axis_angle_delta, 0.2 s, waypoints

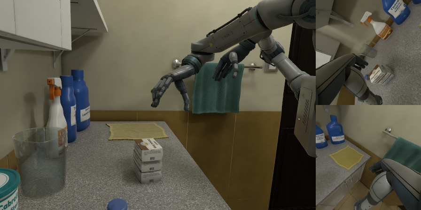R 414 -42 289, 15 34 -93, 72 -68 -14, 93, tips 15 -10 122, 21 103 119, 4 105 123, -13 105 119, -28 101 98. L 537 254 200, -12 31 -94, -76 -64 -11, 93, tips 15 7 122, 21 -101 120, 4 -102 122, -13 -103 120, -28 -100 99. Camera 317 908 321, 37 -91 -17, -93 -38 4

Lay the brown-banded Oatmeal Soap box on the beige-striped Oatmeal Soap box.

done
